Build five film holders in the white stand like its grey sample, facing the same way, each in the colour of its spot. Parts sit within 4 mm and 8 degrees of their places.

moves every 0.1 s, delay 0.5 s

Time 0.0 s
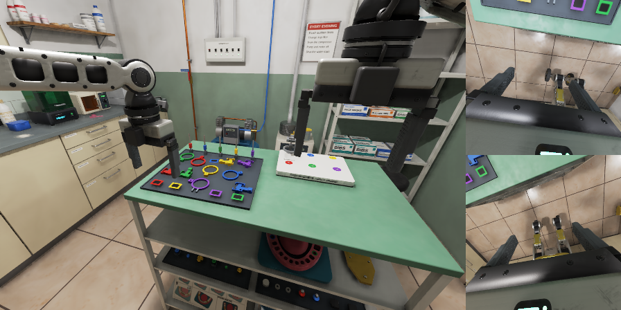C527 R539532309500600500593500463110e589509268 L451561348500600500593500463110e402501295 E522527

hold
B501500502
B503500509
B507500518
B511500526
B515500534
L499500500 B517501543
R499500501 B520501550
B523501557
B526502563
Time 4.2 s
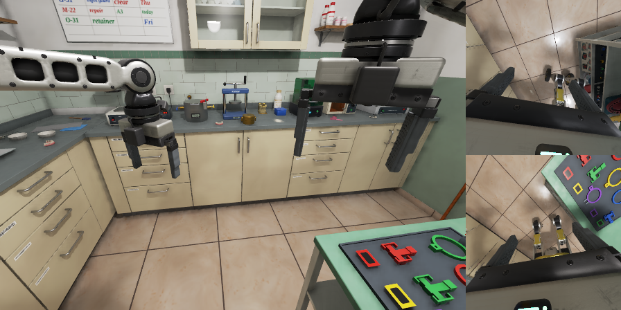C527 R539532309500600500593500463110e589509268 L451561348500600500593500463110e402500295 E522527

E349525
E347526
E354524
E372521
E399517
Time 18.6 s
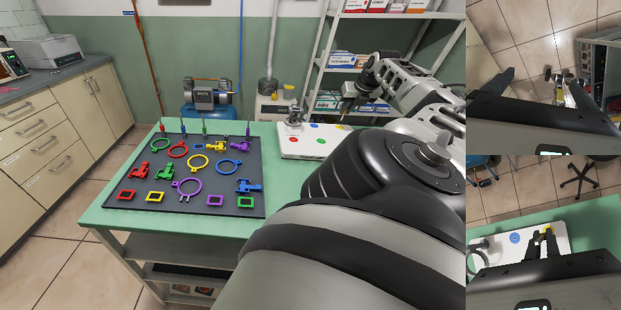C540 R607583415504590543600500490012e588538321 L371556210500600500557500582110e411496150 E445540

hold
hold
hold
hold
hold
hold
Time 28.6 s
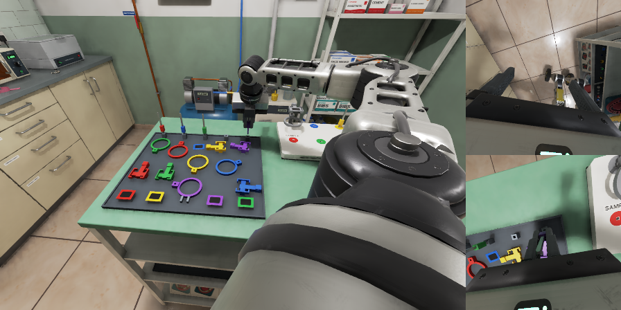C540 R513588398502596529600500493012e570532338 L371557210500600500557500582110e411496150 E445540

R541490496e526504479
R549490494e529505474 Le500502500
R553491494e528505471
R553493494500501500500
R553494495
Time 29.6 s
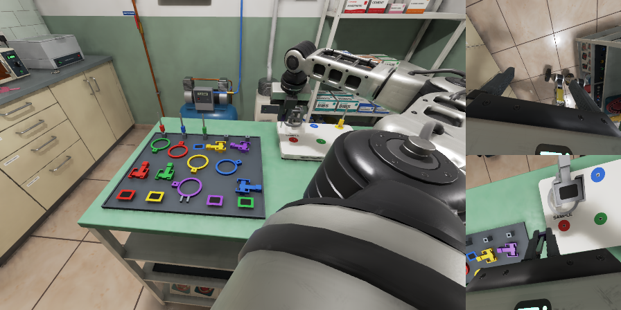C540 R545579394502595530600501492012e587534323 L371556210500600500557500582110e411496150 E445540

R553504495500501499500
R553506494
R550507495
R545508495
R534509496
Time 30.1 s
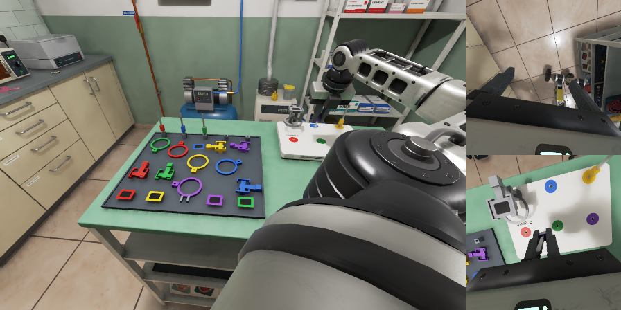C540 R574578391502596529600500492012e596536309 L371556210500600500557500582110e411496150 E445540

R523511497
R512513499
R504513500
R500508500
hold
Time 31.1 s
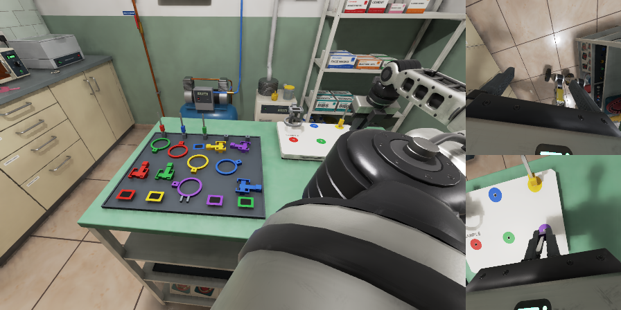C540 R605587388503596529600499491012e600538300 L371556210500600500557500582110e411496150 E445540

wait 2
R500501500501500501500
R500503500
R500505499501501501500
R500506499
R500506500501500500500e500506498
R500505500e500505498
R500505500e500503499
R500506500e499504500
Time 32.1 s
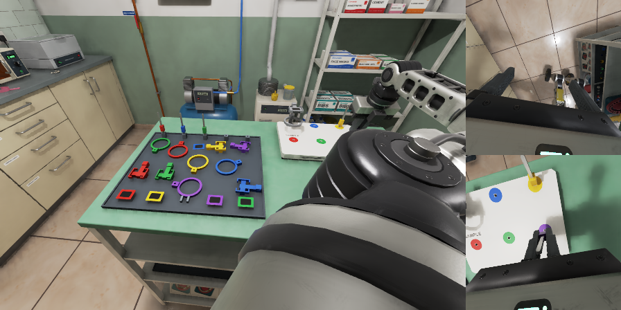C540 R605588388502595530600500491012e600539300 L371556210500600500557500582110e411496150 E445540

R500506500e499504500
R500506500e500501500
R500506500
R500506500
R499506500
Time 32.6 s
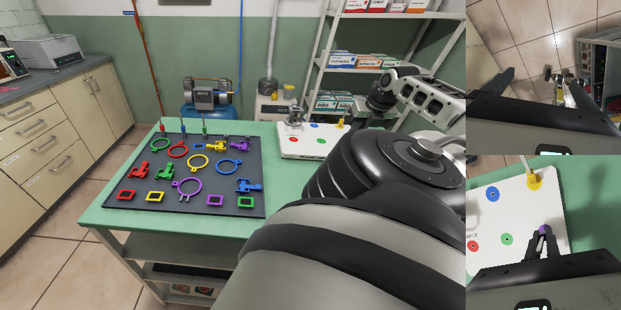C540 R605590388502595531600501490012e600540299 L371556210500600500557500582110e411496150 E445540

R499506500
R499505500
R500504500
hold
hold
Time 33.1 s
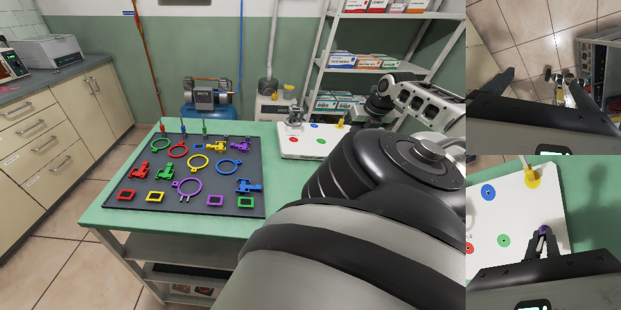C540 R605594388502595531600501490012e600542299 L371556210500600500557500582110e411496150 E445540

R499501500500500500528
hold
R500501500
hold
hold
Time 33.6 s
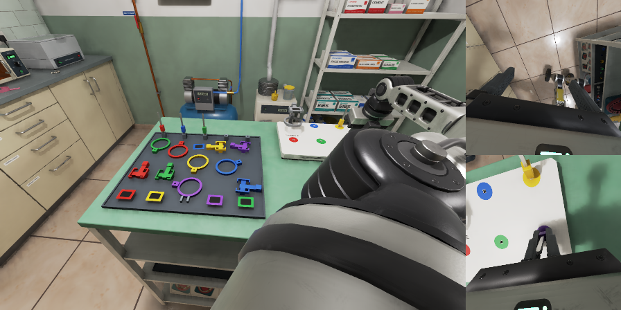C540 R605596388502595531600501490012e599543299 L371556210500600500557500582110e411496150 E445540

R500493498
R500484495
R498473492
R496463492
R492460495
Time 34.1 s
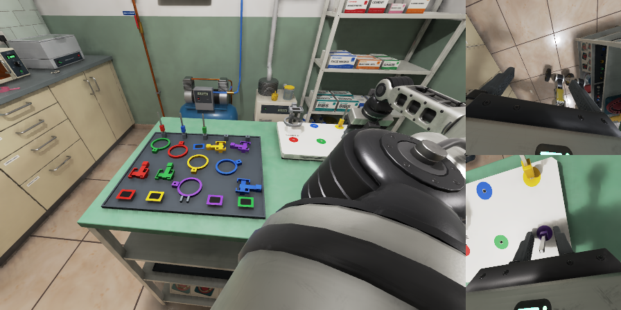C540 R605596388502595531600501490040e599543299 L371556210500600500557500582110e411496150 E445540

R485462498
R474469502
R464477504e497496511
R455487505e496498513
R449494505e495497515
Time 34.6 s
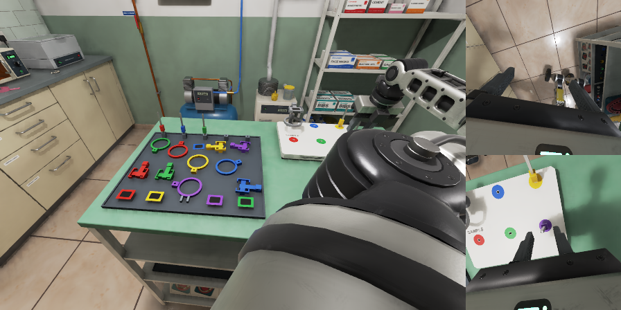C540 R604583385503595531600501490040e601539296 L371556210500600500557500582110e411496150 E445540

R446498505e494496517
R446500505e491497522
R446501505499499500500e489498525
R446500505
R445500505
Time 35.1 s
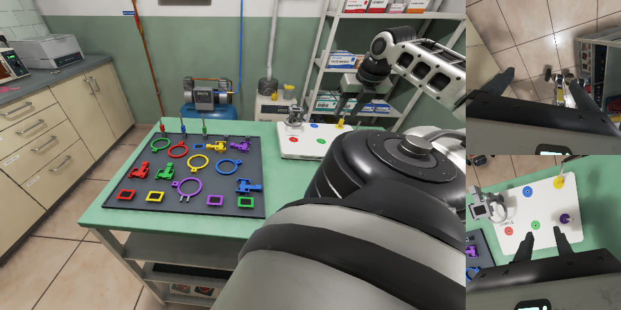C540 R586570386503595531600500490040e600534300 L371556210500600500557500582110e411496150 E445540

R445500505
R446501505
R446500505
R446500505
R446500506500499501500
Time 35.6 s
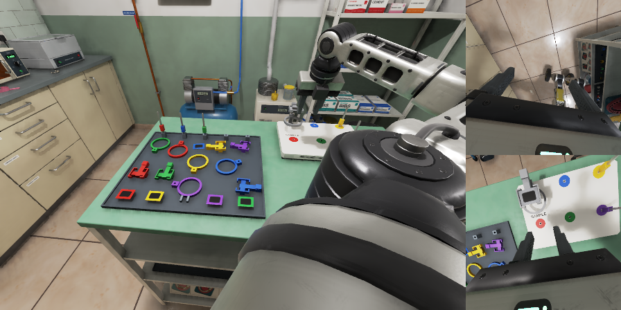C540 R556569389503595530600500491040e595532312 L371556210500600500557500582110e411496150 E445540

R446500505
R446500505
R446500505500500500500
R446500505
R445500505500499500500e454498521 Le500500499
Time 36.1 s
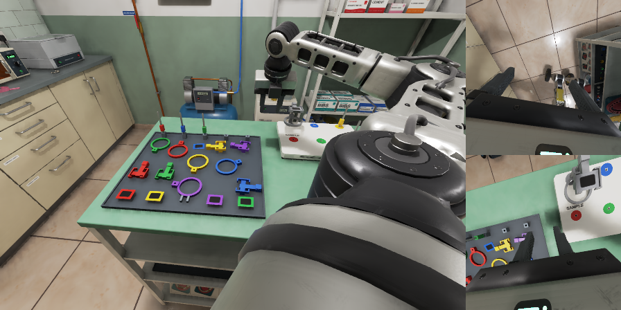C540 R526569391503595530600500491040e582530329 L371556210500600500557500582110e411496150 E445540

R446500505
R446499506
R446501505
R446502505
R447504505
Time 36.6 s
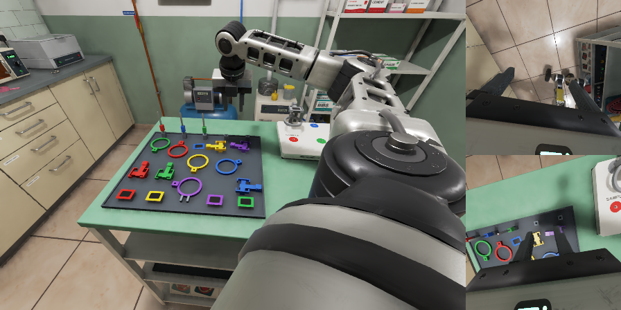C540 R497570394502596529600500491040e560531344 L371556210500600500557500582110e411496150 E445540

R454509505500499500500e454499498
R462516504e462500496
R474523503
R485530503
R494528504
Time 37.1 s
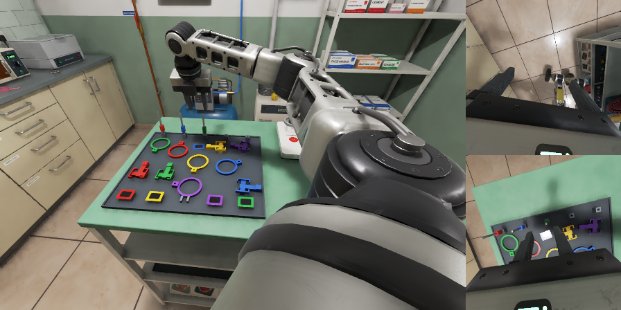C540 R467570397502596529600500492040e533531350 L371556210500600500557500582110e411496150 E445540

R499521504
R500511503
hold
R500500500
hold
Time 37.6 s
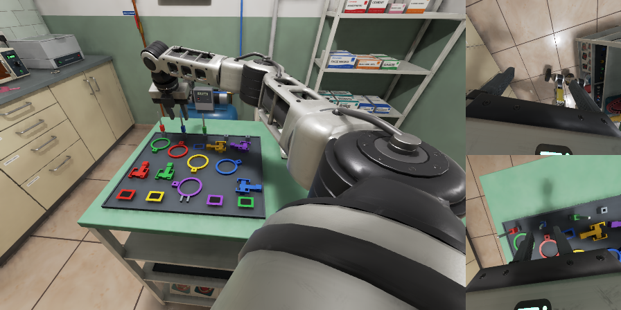C540 R451582398503596529600499493040e514533349 L371556210500600500557500582110e411496150 E445540

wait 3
R500506502
R501513504
R501518505
R501519505
R500515504500501500500
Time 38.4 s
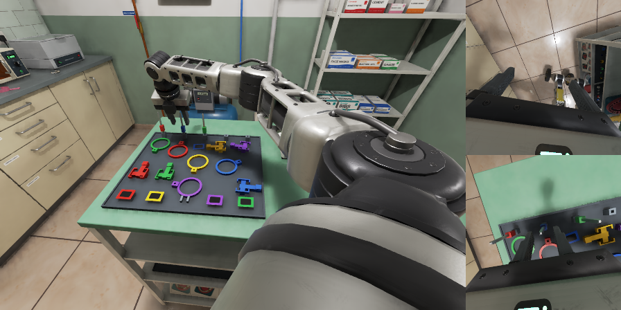C540 R451586399502596529600500493040e513535349 L371556210500600500557500582110e411496150 E445540

R500511503
R500506502
hold
hold
hold
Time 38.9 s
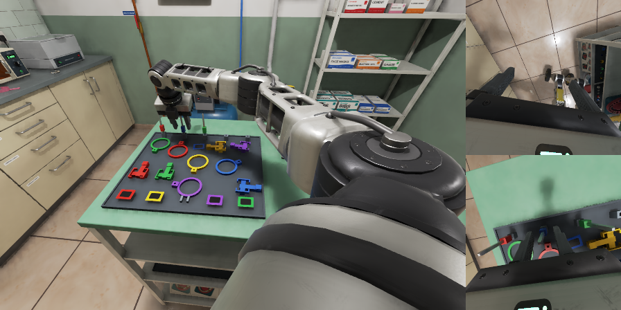C540 R452593401502596529600500493040e512538348 L371556210500600500557500582110e411496150 E445540

R500500500500500500460
hold
hold
hold
hold
hold
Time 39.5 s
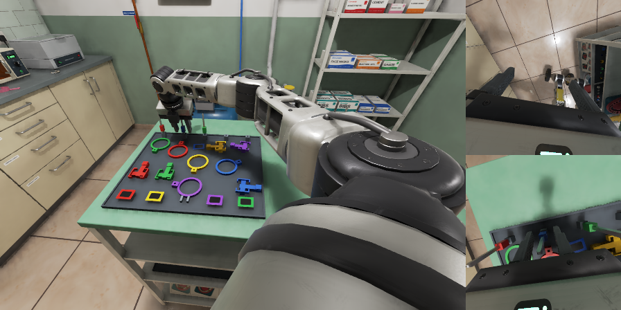C540 R452596402502596529600500492040e511540348 L371556210500600500557500582110e411496150 E445540

R500496500
R500490500
R500484500
R500480500
R500483500
R500492500
R500498500
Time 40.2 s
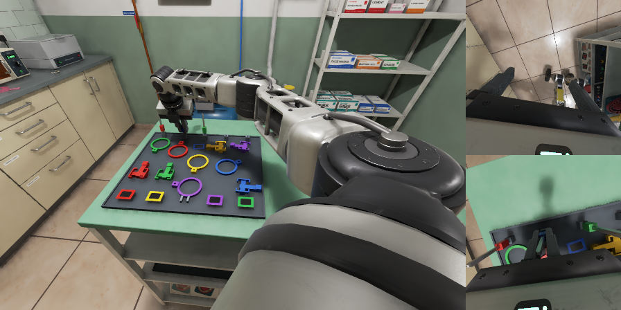C540 R452595402503596529600500492012e511539348 L371556210500600500557500582110e411496150 E445540

hold
hold
R501497509
R502494518
R507490520
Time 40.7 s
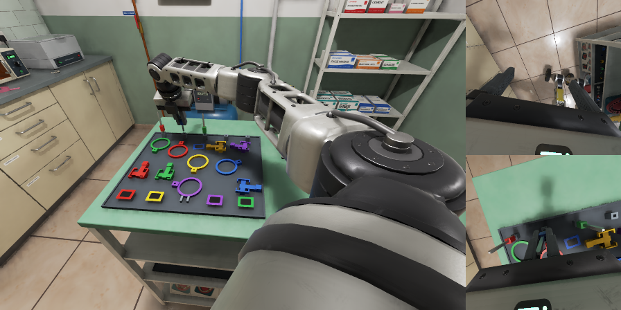C540 R452588402502596529600500492012e512537348 L371556210500600500557500582110e411496150 E445540

R515488519
R530487515
R543487510e542493509
R551488506
R553489503
R553489502
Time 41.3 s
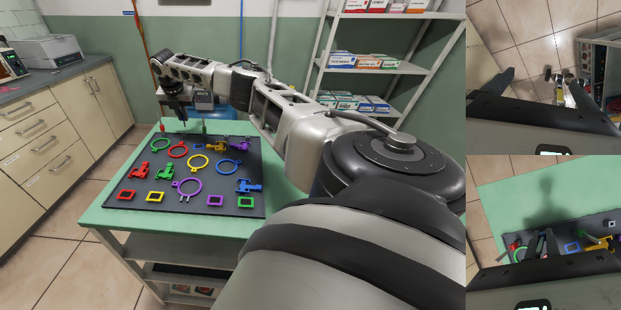C540 R453585408502596529600500492012e508535347 L371556210500600500557500582110e411496150 E445540

R554489502
R554489502
R553490502
R553490503
R553490503500501500500
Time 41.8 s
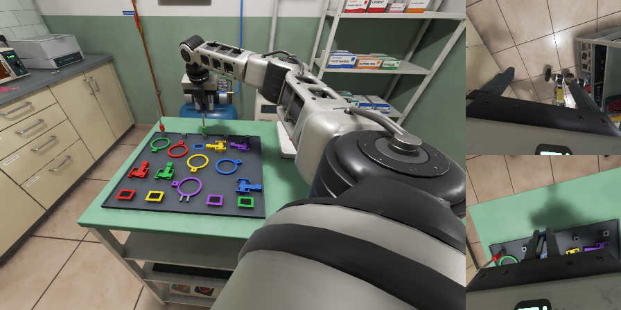C540 R476578413502595530600500492012e529532350 L371556210500600500557500582110e411496150 E445540

R553489502
R553489502
R553489503
R554490503
R554490502
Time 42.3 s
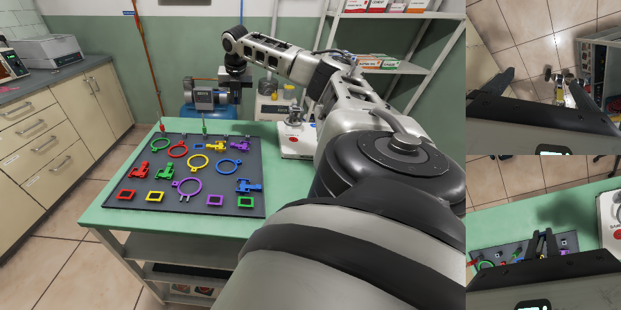C540 R505572415502596529600500492012e553531347 L371556210500600500557500582110e411496150 E445540

R553492502
R553497503
R553504503
R551514502
R548523502e513504490
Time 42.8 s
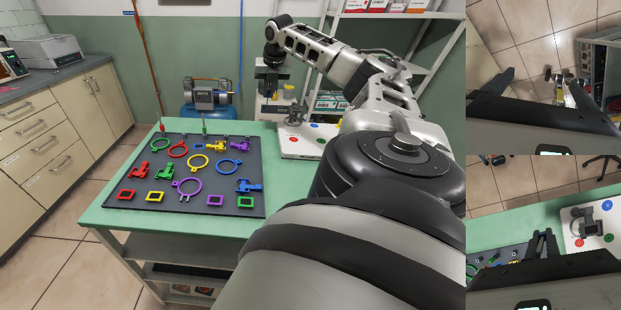C540 R534566416502596529600500491012e568530339 L371556210500600500557500582110e411496150 E445540

R545528502e510504492
R540530502500501500500e508503494
R531529501e505502497
R522527501e502502498
R511522501e500502500
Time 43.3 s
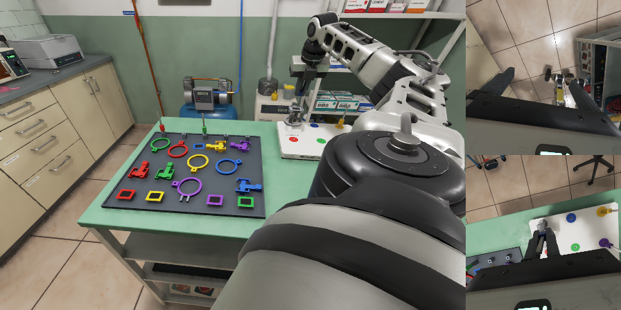C540 R563567417502596529600500491012e578530333 L371556210500600500557500582110e411496150 E445540

R503517500
R499509500
hold
hold
hold
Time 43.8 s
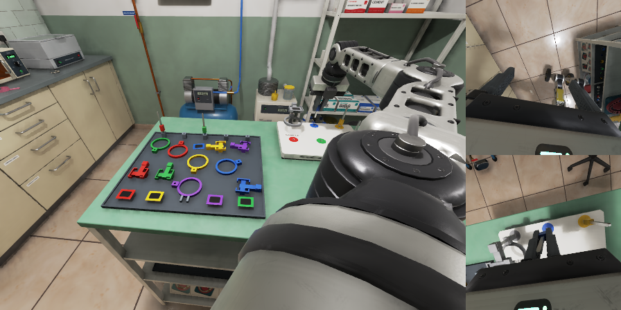C540 R582583418502596529600500491012e580532330 L371556210500600500557500582110e411496150 E445540

R500500500
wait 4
R500501499
R501503499501500500500
R501504499
R500505499
R500505499
R501505499
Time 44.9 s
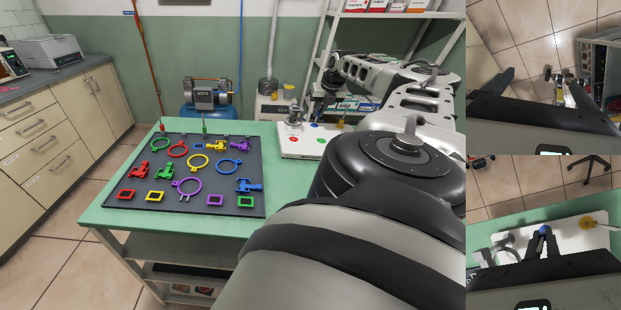C540 R583587419503596529600500491012e580532330 L371556210500600500557500582110e411496150 E445540

R500506500
R500506500
R500506500
R500505500
R500505500501500500500
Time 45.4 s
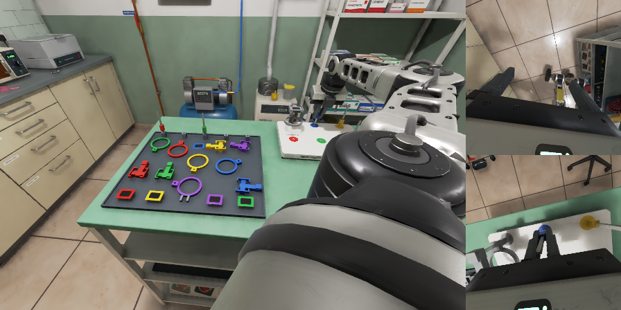C540 R583589418503595530600500491012e581532329 L371556210500600500557500582110e411496150 E445540

R500506500
R500506500
R500506500
R500505500
R500503500
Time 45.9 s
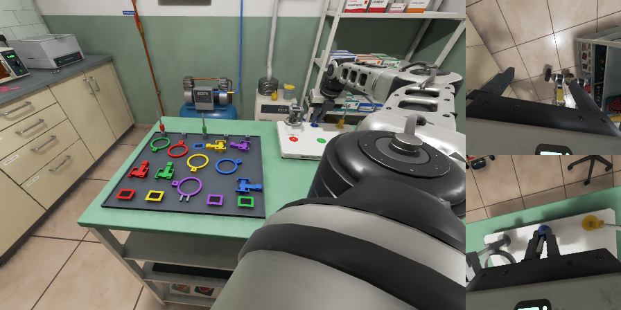C540 R583593418503595530600500491012e581532330 L371556210500600500557500582110e411496150 E445540

hold
hold
R500501501
hold
hold
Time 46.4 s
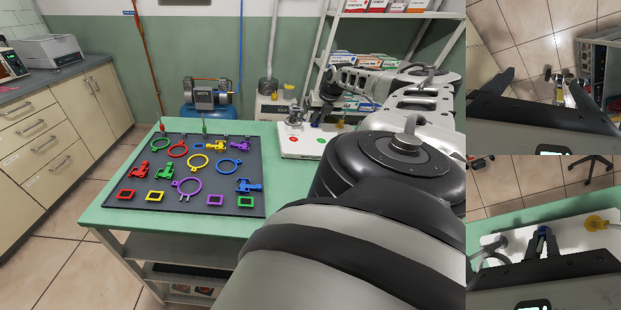C540 R583595418503595531600500491012e581532330 L371556210500600500557500582110e411496150 E445540

hold
R500500500
hold
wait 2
R500500500500500500528
hold
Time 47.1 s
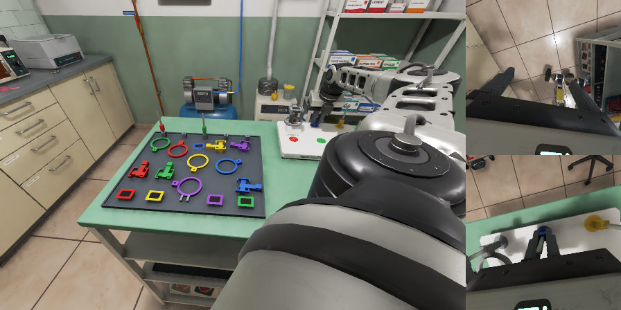C540 R583595418503595531600500491012e581532330 L371556210500600500557500582110e411496150 E445540

hold
hold
hold
R500495498
R500487496
R498476493
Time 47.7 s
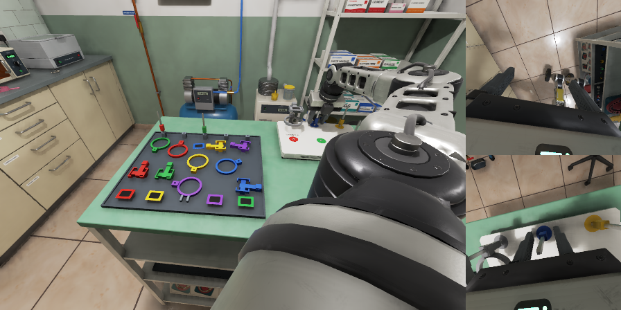C540 R583595418503595531600500491040e581532330 L371556210500600500557500582110e411496150 E445540

R496464491
R490460492
R481465494
R469473494499500500500
R457480494
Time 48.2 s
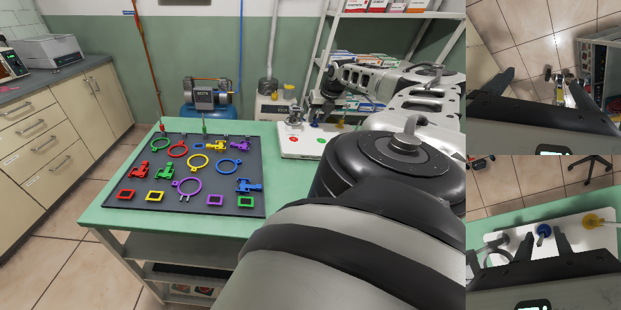C540 R583591417503595531600500490040e582532328 L371556210500600500557500582110e411496150 E445540

R450487493
R448493492
R446497492
R446499492
R446500492499499500500
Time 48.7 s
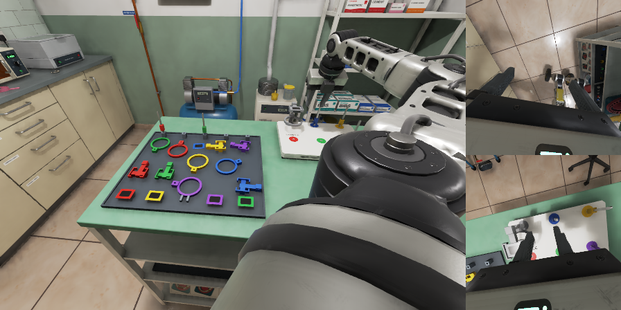C540 R572573413503595531600500490040e585530325 L371556210500600500557500582110e411496150 E445540

R446500492
R446501492
R446501492
R446501492
R446501492
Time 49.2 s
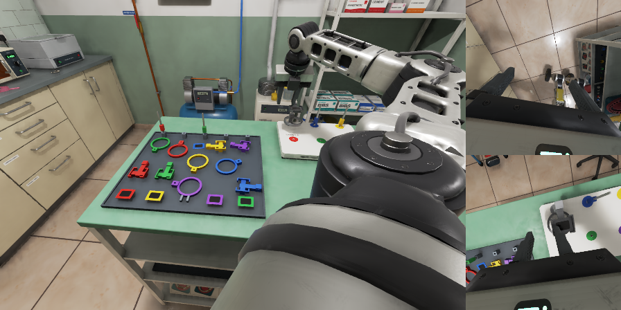C540 R543570408503595530600500491040e580529330 L371556210500600500557500582110e411496150 E445540

R446501492499499501500
R446501492e465501516 Le500500500
R447502492
R447502492
R450508492
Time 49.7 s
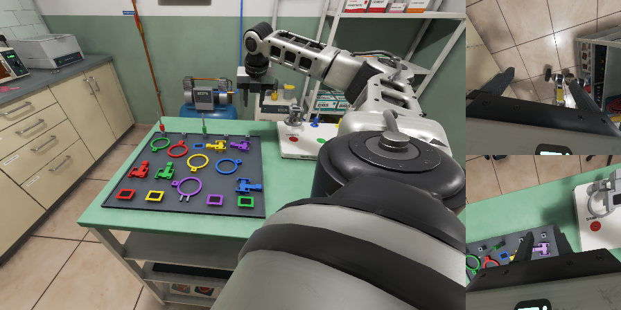C540 R514571404503595530600500491040e568531340 L371556210500600500557500582110e411496150 E445540

R455513493
R467519496500499500500
R480526498
R491527500500500500500
R497521503
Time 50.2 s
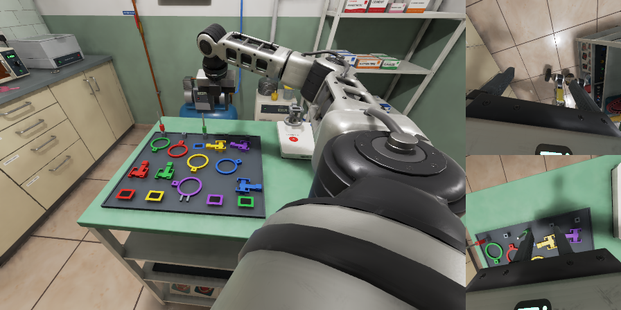C540 R485572399502596529600500492040e548532348 L371556210500600500557500582110e411496150 E445540

R499511503
R500504501
hold
R500500500
hold
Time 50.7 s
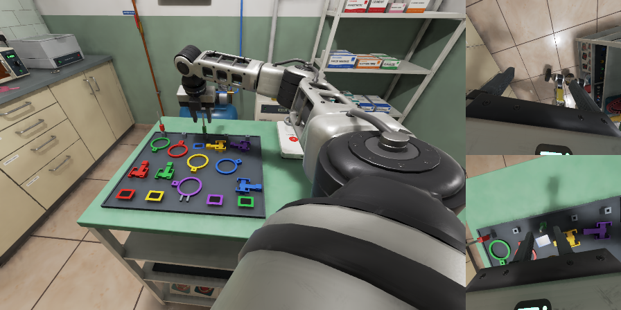C540 R472584398502596529600500492040e535536350 L371556210500600500557500582110e411496150 E445540

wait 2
R500510502
R501521505501500500500
R501524506
R500519505
R500511503
hold
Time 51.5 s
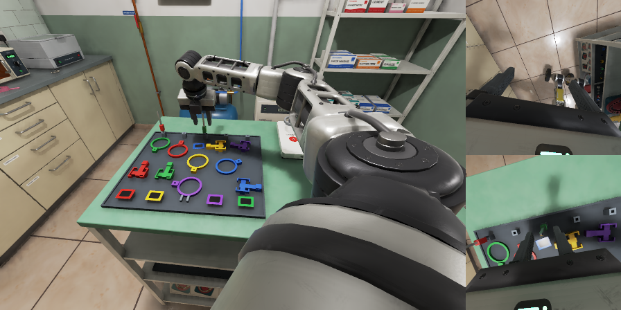C540 R472586398502596529600500492040e535537350 L371556210500600500557500582110e411496150 E445540

hold
hold
R500500500500500500460
hold
hold
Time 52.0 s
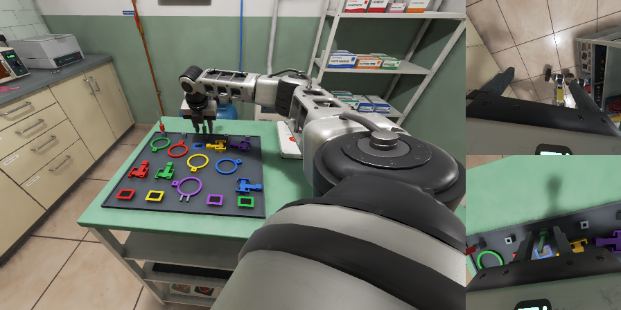C540 R472595401502596529600500492040e534540350 L371556210500600500557500582110e411496150 E445540

R500500500
R500496500
R500490500e500493501
R500484500
R500480500
R500484500
